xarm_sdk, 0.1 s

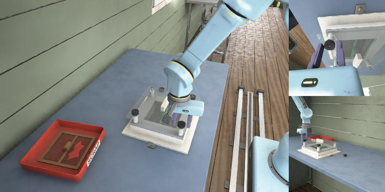R 443 14 97, -1 1 -100, 99 15 -1, 35. Base. Camera 337 546 585, 31 -75 -58, -92 -38 0
arm.set_servo_cartesian([442.9, 13.9, 96.9, -179.7, -0.5, 98.8])
arm.set_gripper_position(415)
base.move(0.0, 0.0, 0.0)

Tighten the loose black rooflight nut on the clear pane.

arm.set_servo_cartesian([438.9, 21.6, 96.8, -179.7, -0.5, 127.8])
base.move(0.0, -0.1, 0.0)
